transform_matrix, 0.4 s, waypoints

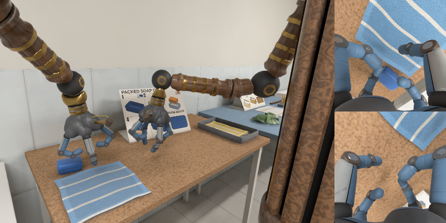R 488 156 911, 3 17 -99, 100 -8 2, 61, tips 0 -39 177, 34 0 132, 0 42 179, -34 0 132. L 506 391 910, 0 -18 -98, -100 8 -2, 62, tips 0 39 177, 34 0 132, 0 -42 179, -34 0 132. Base. Camera -220 555 1292, 79 -54 -27, -56 -83 4
right matrix: 0.077 0.996 0.035 0.488 0.983 -0.082 0.166 0.156 0.168 0.021 -0.986 0.911; gripper: 0.061; thumb: 0.000 -0.039 0.177; index: 0.034 0.000 0.132; middle: 0.000 0.042 0.179; ring: -0.034 0.000 0.132
left matrix: -0.078 -0.997 0.005 0.506 -0.981 0.076 -0.180 0.391 0.179 -0.019 -0.984 0.910; gripper: 0.062; thumb: 0.000 0.039 0.177; index: 0.034 0.000 0.132; middle: 0.000 -0.042 0.179; ring: -0.034 0.000 0.132
base: 0.000 0.000 0.000

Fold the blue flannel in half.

right matrix: 0.077 0.996 0.036 0.488 0.982 -0.082 0.168 0.156 0.170 0.022 -0.985 0.911; middle: 0.000 0.041 0.179; ring: -0.035 0.000 0.132
left matrix: -0.078 -0.997 0.005 0.506 -0.981 0.076 -0.177 0.391 0.177 -0.019 -0.984 0.910; middle: 0.000 -0.043 0.178
base: -0.020 0.035 0.133
